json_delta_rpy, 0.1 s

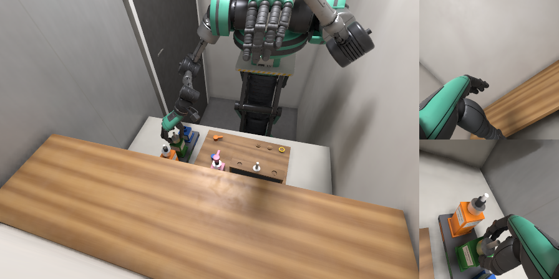R 481 -319 138, 0 0 -100, 65 -76 0, 32, tips 15 23 124, 24 69 125, 6 70 125, -9 40 62, -21 39 56. L 582 2 624, 50 0 -87, -87 0 -50, 96, tips 15 12 123, 21 -106 124, 4 -106 125, -13 -107 122, -28 -104 102. Base. Camera 980 46 855, -57 -23 -78, -28 96 -8

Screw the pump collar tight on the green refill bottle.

{"right": {"position": {"x": -0.2, "y": 0.3, "z": -0.2}, "rotation": {"roll": 0.0, "pitch": 0.0, "yaw": 3.3}, "grip": 0.37, "thumb": {"thumb_x": 0.0, "thumb_y": -2.1, "thumb_z": 0.2}, "index": {"index_x": 0.2, "index_y": 2.0, "index_z": 0.2}, "middle": {"middle_x": 0.0, "middle_y": 1.1, "middle_z": 0.1}}}
